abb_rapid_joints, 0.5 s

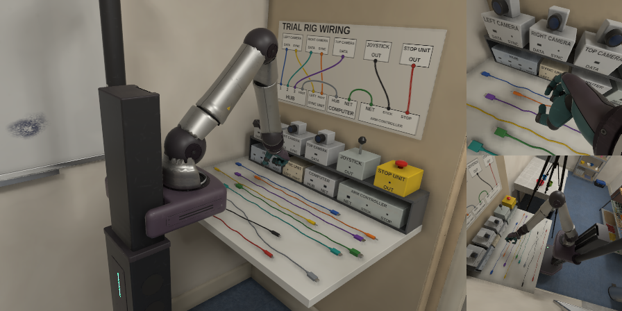R joints 9 42 17 113 142 16 -130, 553 145 113, -1 46 -89, 100 0 -1, 12, tips 18 28 107, 17 66 107, 6 44 74, -10 40 66, -22 39 60. Torso joints 723. Base. Camera -447 -806 683, 60 71 -36, 77 -64 4
MoveAbsJ [8.6,41.6,16.9,113.5,141.5,16.5,-129.6], vmax, fine, tool0;
g_MoveTo 12.1;
Set_thumb [17.5,27.9,106.7];
Set_index [17.3,66.4,107.5];
Set_middle [5.8,43.5,74.0];
Set_ring [-10.0,40.2,66.1];
Set_little [-21.6,39.0,59.6];
Set_torso [723.4];
Set_base [0.0,0.0,0.0];

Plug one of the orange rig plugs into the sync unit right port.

MoveAbsJ [-4.6,55.2,10.4,102.0,149.8,22.4,-129.7], vmax, fine, tool0;
g_MoveTo 11.7;
Set_thumb [17.8,28.0,106.3];
Set_index [17.5,66.7,107.4];
Set_middle [5.7,43.6,74.1];
Set_ring [-10.1,40.3,65.5];
Set_little [-21.8,39.0,59.7];
Set_base [-0.1,0.2,0.0];
